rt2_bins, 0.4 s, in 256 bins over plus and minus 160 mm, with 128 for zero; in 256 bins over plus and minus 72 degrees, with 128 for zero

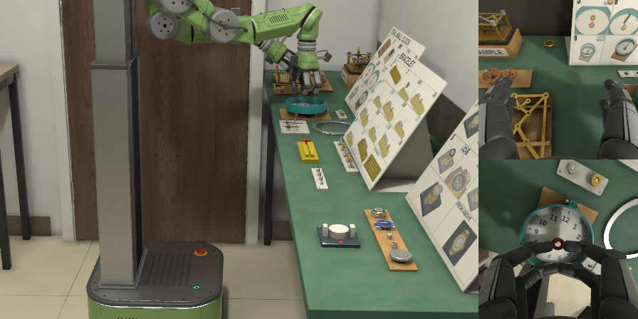R 483 6 66, 0 0 -100, 42 -91 0, 13, tips 18 -14 131, 18 14 131, -18 6 129, -18 -6 129. L 500 268 95, 82 -3 -57, -4 -100 0, 126, tips 18 79 144, 18 -79 144, -18 -79 144, -18 79 144. Base. Camera 268 -2130 587, 0 94 -33, 100 0 2

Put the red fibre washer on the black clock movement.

0 123 127 114 128 128 128 255 128 128 128 128 128 128 128 128 128 128 128 128 128 128 128 128 128 128 0 128 128 128 128 128 128 128 128 128 128 128 128 128 128 128
